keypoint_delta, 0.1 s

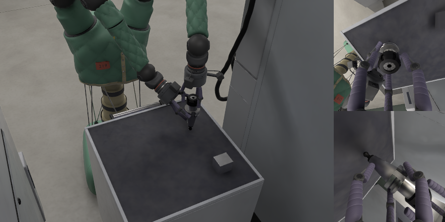R 118 976 1074, 75 47 -47, 66 -44 61, 73. L 123 900 1071, 0 100 0, 52 0 -86, 62. Camera 1897, 2 67 74, 100 -2 0

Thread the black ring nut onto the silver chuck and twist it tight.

R500500500509494508491506491 L500500500532500537467500464
